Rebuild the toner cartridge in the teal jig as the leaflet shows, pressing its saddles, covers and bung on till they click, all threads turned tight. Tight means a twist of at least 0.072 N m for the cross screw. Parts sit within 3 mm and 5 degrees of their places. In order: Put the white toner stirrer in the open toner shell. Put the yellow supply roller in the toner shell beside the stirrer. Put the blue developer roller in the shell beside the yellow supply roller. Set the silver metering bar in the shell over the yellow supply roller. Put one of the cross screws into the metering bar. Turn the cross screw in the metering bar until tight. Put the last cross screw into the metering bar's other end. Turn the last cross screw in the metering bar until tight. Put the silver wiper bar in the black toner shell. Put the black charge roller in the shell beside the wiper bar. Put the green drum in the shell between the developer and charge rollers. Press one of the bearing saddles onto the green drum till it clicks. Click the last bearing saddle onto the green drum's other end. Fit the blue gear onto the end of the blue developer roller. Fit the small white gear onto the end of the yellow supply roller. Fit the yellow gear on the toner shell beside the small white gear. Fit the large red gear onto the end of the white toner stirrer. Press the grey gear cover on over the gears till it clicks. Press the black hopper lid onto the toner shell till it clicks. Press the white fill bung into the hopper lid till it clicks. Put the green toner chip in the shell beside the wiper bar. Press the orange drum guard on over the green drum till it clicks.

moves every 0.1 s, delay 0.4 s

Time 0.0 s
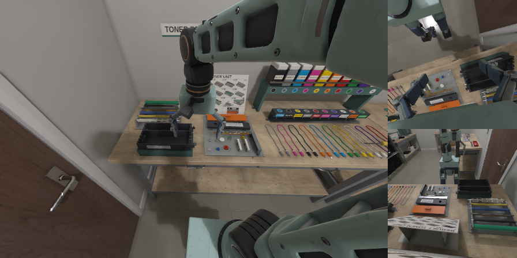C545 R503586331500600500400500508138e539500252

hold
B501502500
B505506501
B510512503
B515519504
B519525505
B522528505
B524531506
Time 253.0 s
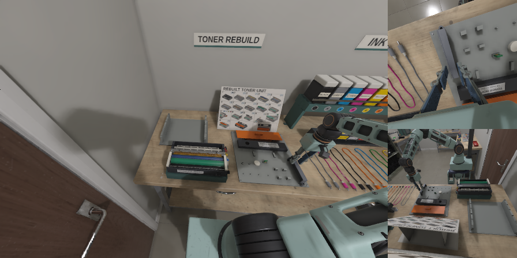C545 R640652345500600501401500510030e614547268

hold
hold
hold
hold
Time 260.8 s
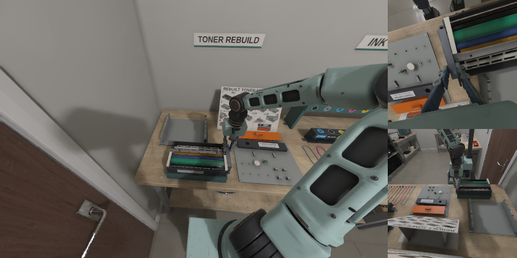C545 R546637356501600501400501507024e581521290

R522497509500485501500e519512498
R531507512500479501500e527520502
R539514514500473500500e530526505
R544516517500469500500e531530505
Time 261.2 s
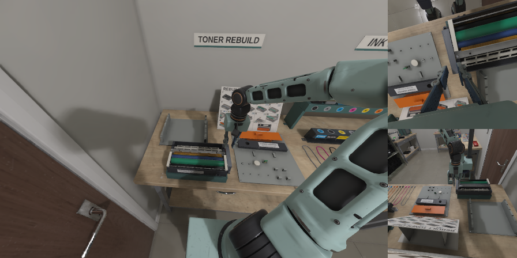C545 R547630357501600500400501503027e581518287

R545517517500469500500e529531505
R544517517500469499500e526531505
R545517517500468499500
R546517518501468500500
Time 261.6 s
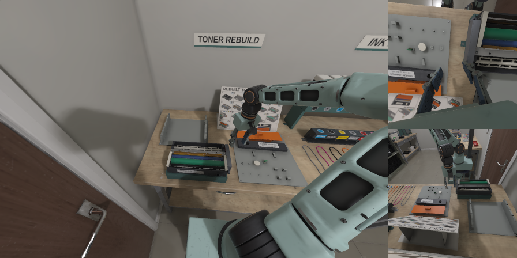C545 R562633362500600500405500468066e591526287

R545517518501469500500
R544517517501469499500
R542517517500469499500e513531507
R540515516500471499500e511530508
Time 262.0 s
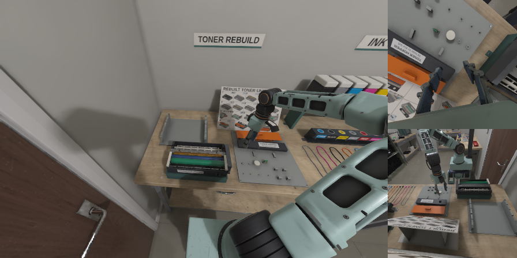C545 R582640369499600499430499429066e603540289

R532512513501477499500
R522508509501484499500
R511504505501491499500
hold
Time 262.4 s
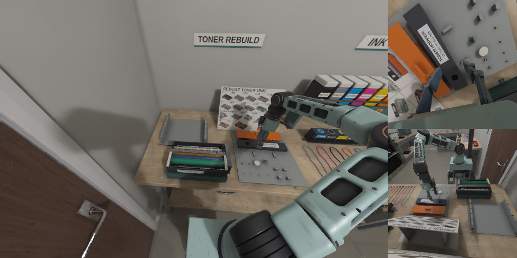C545 R601647376499600499469499405066e610554292

hold
hold
R499507500500501500495
R498515499
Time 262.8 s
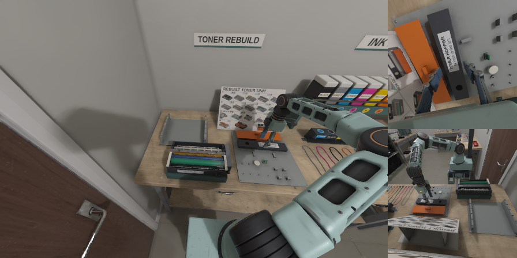C545 R609651380500600500489500401066e612561294

R497519499501500501500
R498515499
R500509500
R500503500
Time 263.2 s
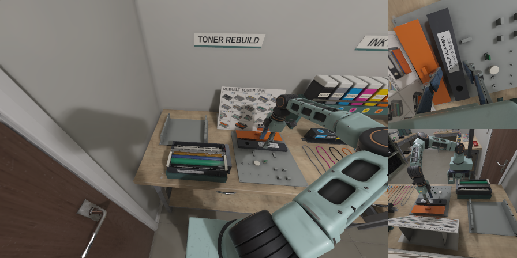C545 R609652380500600500488500401061e612561294

hold
R500500500500500500460
R500500500500500500460
R500500500500500500460
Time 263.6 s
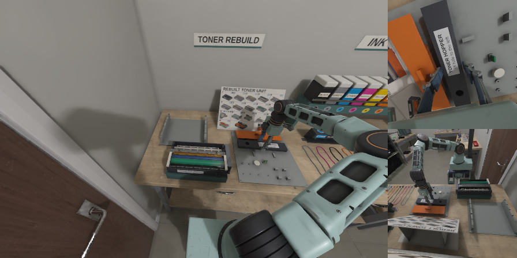C545 R608658379499600501488501401061e613564294

R500500500500500500460
R500500500500500500490
R500500500500500500490
R500500500500500500490
hold
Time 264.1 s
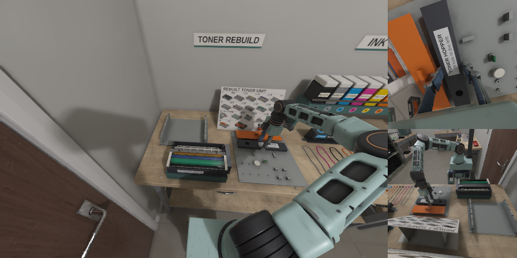C545 R608658379499600501488501401055e613564294

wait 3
R500488500e500497498
R500475500e498490496
R495465499e495482496
R489462498e494479496
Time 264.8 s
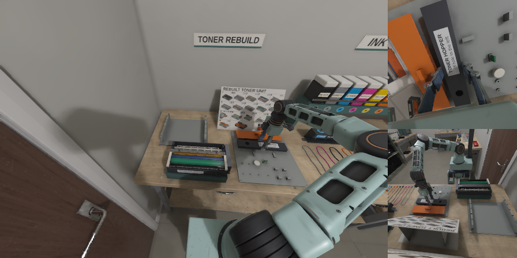C545 R608658379499600501488501401055e613564294

R478468496e493480496
R466475494e492481498
R456483493499499500500e491483500
R451486493e490483503
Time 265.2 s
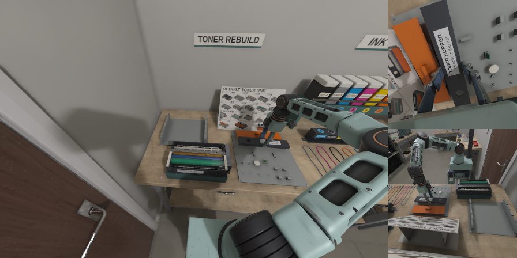C545 R607649379499600501488501401055e612559293

R448488492e489484504
R447488492e487484505
R449488492e486486507
R449487492500499500500e485486508
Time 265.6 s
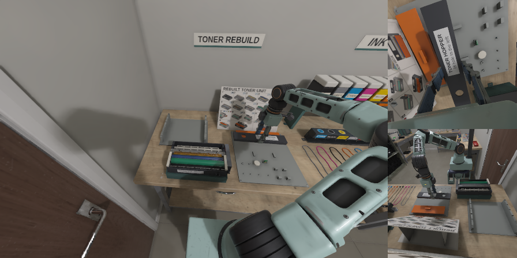C545 R594637377500600501489501401055e609551292

R447487492e484487510
R449488492e483488512
R448488492499499501500e481488513
R448488492e480489514
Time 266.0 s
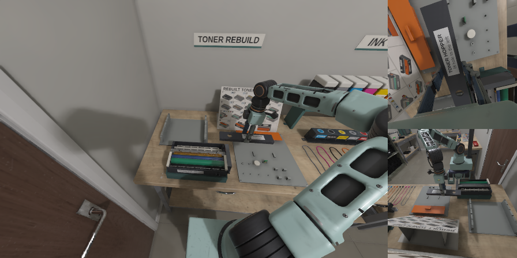C545 R571632374500600500489500401055e603544294

R447487492e478489514
R448487492e477490515
R449488492e476491515
R449488492500499500500e475492516
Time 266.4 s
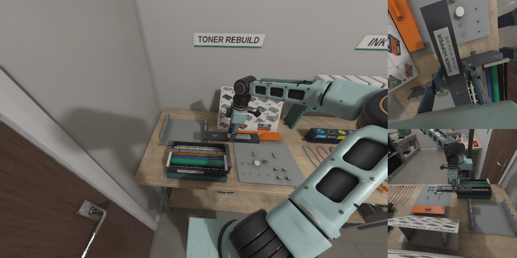C545 R549627370501600500490500400055e595538298

R454492493
R460498494
R472510496
R481520497
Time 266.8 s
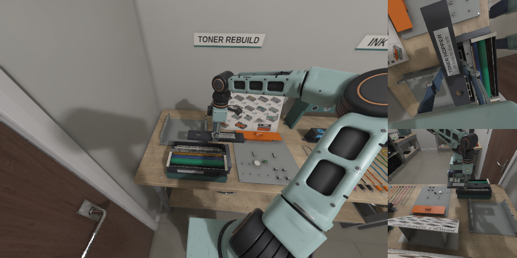C545 R526622367500600500491500400055e585533305

R492525498
R497523499e502510509
R500514499e503508505
hold
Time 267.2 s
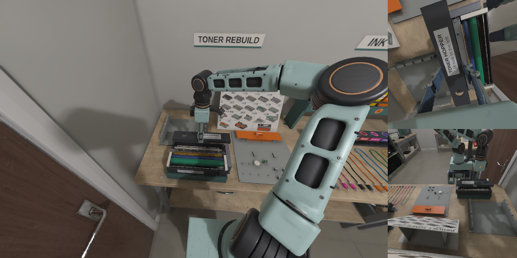C545 R509622364501600500491500400055e575531312

hold
hold
R500506499500499501500
R500511498501499501500
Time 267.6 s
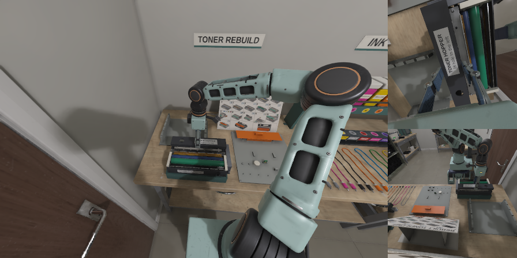C545 R506631364500600500491500400055e574535315

R500511498
R500507500
R499505500
hold
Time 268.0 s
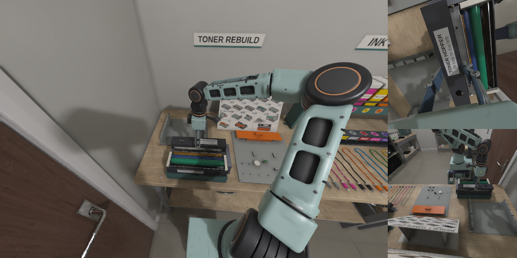C545 R506631364500600500492500400055e575535316

hold
R500502500
hold
hold
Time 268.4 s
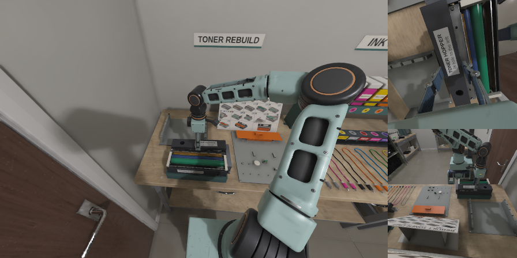C545 R506634363502600501492501400055e574535317

hold
R498502500
hold
hold
R500502499
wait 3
R501502500
hold
hold
R501502501
hold
hold
R500502501
hold
hold
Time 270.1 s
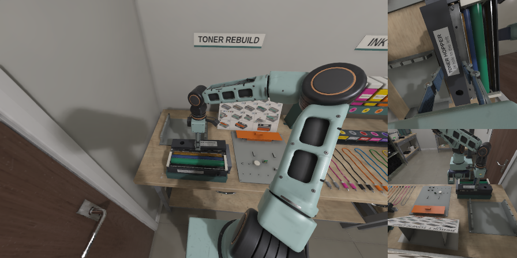C545 R506634363501600501492501400055e574535316

R499502501
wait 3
R498502500
hold
R498502499
R499502499
R500502499
R502500499
hold
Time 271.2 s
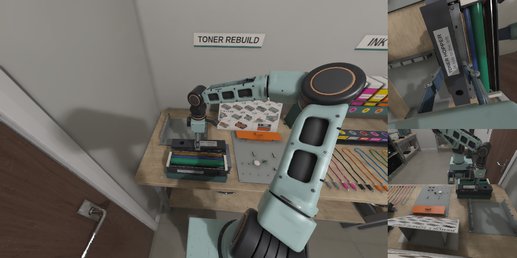C545 R506634363501600501492501400055e574535317

hold
hold
hold
hold
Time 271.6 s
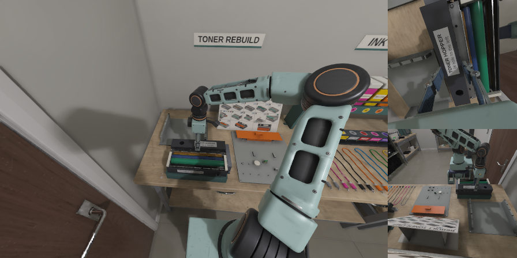C545 R506635363499600501492501400055e575536316

hold
R501502499
R501504499
R502505499
R501506499
R501508499
R501509499
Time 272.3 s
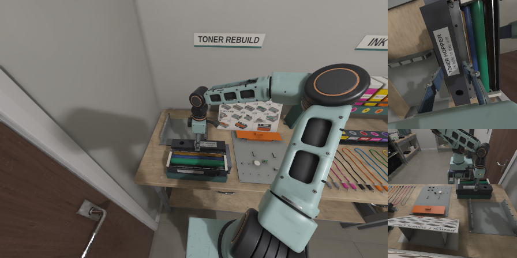C545 R506635363498600501492501400055e575536316

R501510499
hold
hold
R502506498
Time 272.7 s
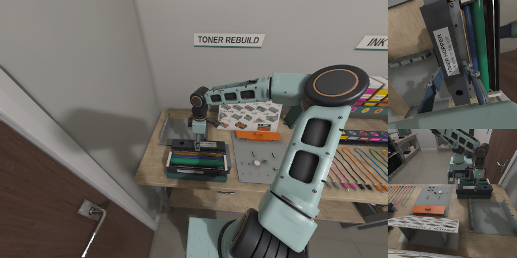C545 R506636364498600501492501400055e575536316

R501503498
R501500498
R501498498
hold
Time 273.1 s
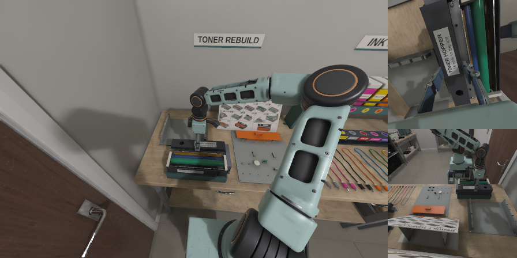C545 R506636364498600501492501400055e575536317

R501498499
hold
hold
R501498499500500499510
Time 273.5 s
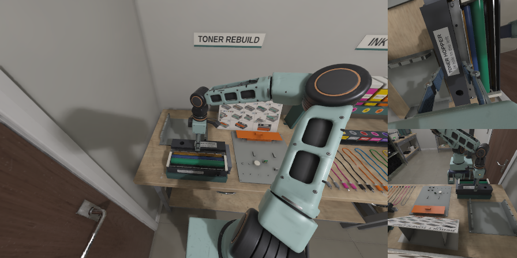C545 R506635363498600501492501400055e576536315

R501497499500500499509
R501488499e501498498
R501478500
R504472500500501500500
R509471498500502500500
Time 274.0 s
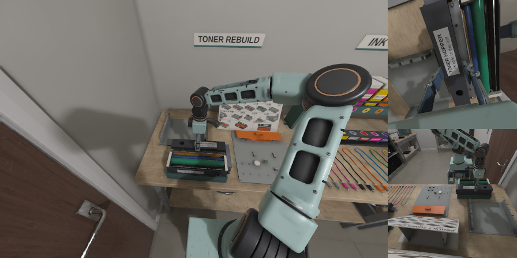C545 R506635363498600501492501400057e576536315

R518480497499504500500
R526491496499506500482
R536502494499509500500e521498479
R544508492500511499500e524500476
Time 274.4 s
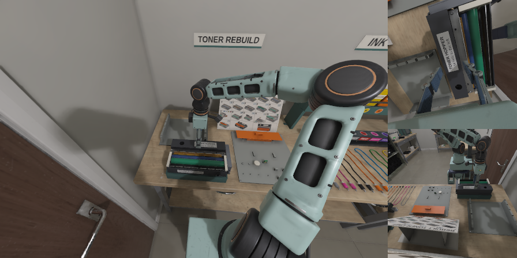C545 R508626363498600501491501400064e576533312

R549511492500511499500
R549512492499511500500
R548512492499512500500
R550512491499512499500e519501474
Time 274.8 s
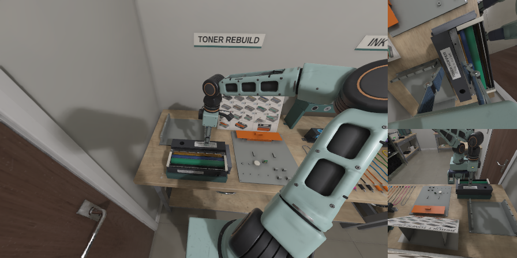C545 R520623360499600501480500402049e582530304

R549512491500512499500e518503475
R550513492500512499500
R549512492500512499500
R548512492500511499500
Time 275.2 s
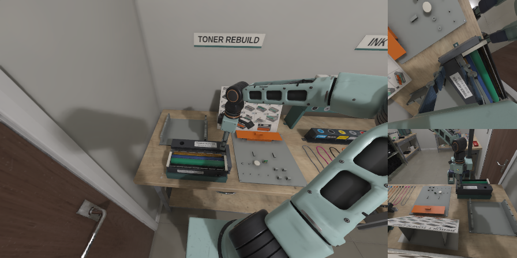C545 R542628357499600500463500407046e592529292

R549512491499512499500e513507479
R548512492499512499500
R545513493500511499500
R541516493500509499500
